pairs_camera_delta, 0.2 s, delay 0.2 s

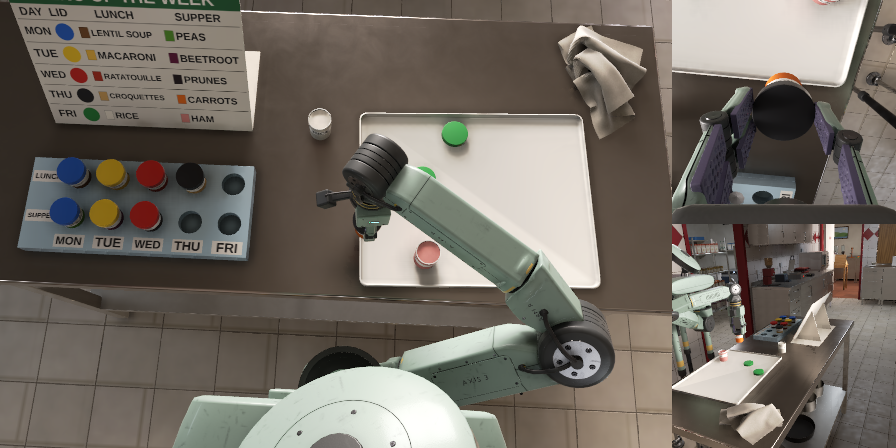R 56 -10 1021, 1 27 96, 8 96 -27, 52. Base. Camera 1129, -1 -27 -96

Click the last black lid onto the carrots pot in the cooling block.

position x=-99 y=-14 z=+5 rotation rx=+0.1 ry=-0.4 rz=+0.0 grip=-13 | base forward=+0 left=+0 turn_left=+0.0
